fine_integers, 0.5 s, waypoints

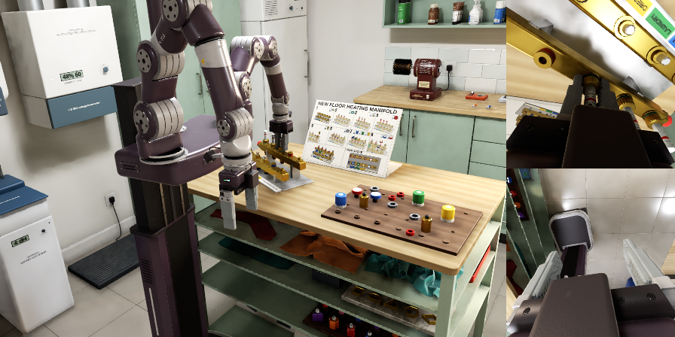R 329 -248 269, 0 0 -100, 0 -100 0, 94. L 20 625 115, 0 0 -100, -99 16 0, 26. Base. Camera 833 -1050 759, -46 81 -37, 88 48 -6
32934,-24788,26880,31410,1,-22,9400,1951,62550,11516,-20294,23962,75,2570,0,0,0

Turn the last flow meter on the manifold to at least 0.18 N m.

32966,-24787,26870,31419,1,-19,9400,1866,62555,11512,-13995,28109,54,0,10,-2,0
